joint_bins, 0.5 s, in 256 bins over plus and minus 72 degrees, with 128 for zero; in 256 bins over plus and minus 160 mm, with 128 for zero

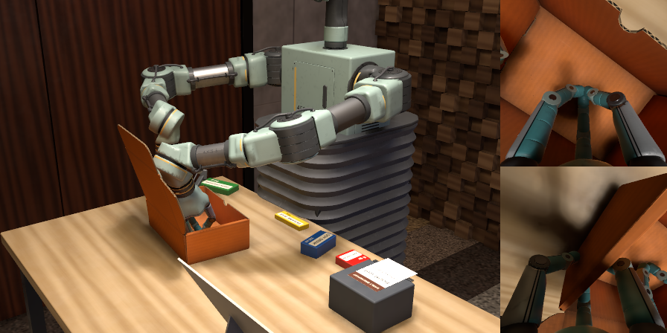R joints 86 29 -97 100 -126 94 141, 506 -102 33, 6 5 -100, 12 99 5, 6, tips 0 -15 144, 5 6 141, -8 5 142. L joints 85 13 -102 68 144 -98 49, 493 29 16, -37 -16 -91, -81 54 23, 0, tips 0 6 147, 7 -2 146, -4 -3 145. Torso joints 296. Base. Camera 1166 1147 657, -56 -76 -34, -80 60 -1

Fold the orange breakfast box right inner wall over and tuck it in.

128 128 128 128 128 128 128 0 127 128 128 129 129 129 128 128 128 132 139 128 162 93 153 141 26 128 128 128 128 128 128 128 128 128 128 128 128 128
